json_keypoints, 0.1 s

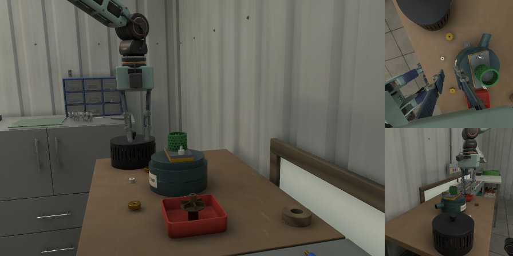R 458 225 147, 0 0 -100, 100 -2 1, 30. Camera 409 -653 326, 22 96 -19, 97 -23 -2
{"arm": {"points": [457.0, 225.5, 267.4, 432.5, 225.5, 147.3, 482.7, 224.5, 147.5]}}

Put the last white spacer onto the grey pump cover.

{"arm": {"points": [441.3, 240.0, 228.1, 416.5, 240.4, 108.1, 466.8, 239.5, 108.2]}}
